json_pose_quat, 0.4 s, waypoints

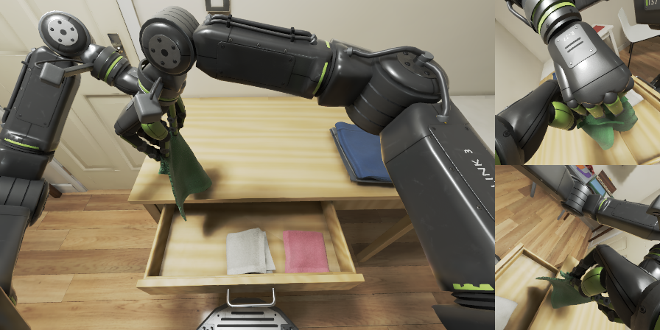R 391 185 1047, 7 -8 -99, -2 100 -9, 0, tips 14 34 124, 22 46 124, 7 47 125, -13 47 122, -28 49 109. L 465 171 1049, -8 -17 -98, 0 99 -17, 0, tips 16 -36 124, 21 -51 126, 2 -48 126, -13 -47 122, -28 -49 109. Base. Head 0 49. Camera 101 2 1345, 66 0 -75, 0 -100 0
{"right": {"position": [0.391, 0.185, 1.047], "rotation": [0.034, -0.009, 0.998, -0.043], "gripper": 0.000, "thumb": [0.014, 0.034, 0.124], "index": [0.022, 0.046, 0.124], "middle": [0.007, 0.047, 0.125], "ring": [-0.013, 0.047, 0.122], "little": [-0.028, 0.049, 0.109]}, "left": {"position": [0.465, 0.171, 1.049], "rotation": [0.038, -0.002, -0.996, 0.085], "gripper": 0.000, "thumb": [0.016, -0.036, 0.124], "index": [0.021, -0.051, 0.126], "middle": [0.002, -0.048, 0.126], "ring": [-0.013, -0.047, 0.122], "little": [-0.028, -0.049, 0.109]}, "base": [0.000, 0.000, 0.000], "head": [0.001, 0.852]}

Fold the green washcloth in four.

{"right": {"position": [0.441, 0.196, 1.048], "rotation": [0.036, -0.009, 0.999, -0.036], "thumb": [0.020, 0.068, 0.107], "index": [0.018, 0.028, 0.115], "middle": [0.005, 0.038, 0.119], "ring": [-0.013, 0.048, 0.122]}, "left": {"position": [0.515, 0.183, 1.050], "rotation": [0.034, -0.002, -0.996, 0.077], "thumb": [0.020, -0.073, 0.105], "index": [0.019, -0.028, 0.115], "middle": [0.005, -0.038, 0.120]}, "head": [0.000, 0.852]}
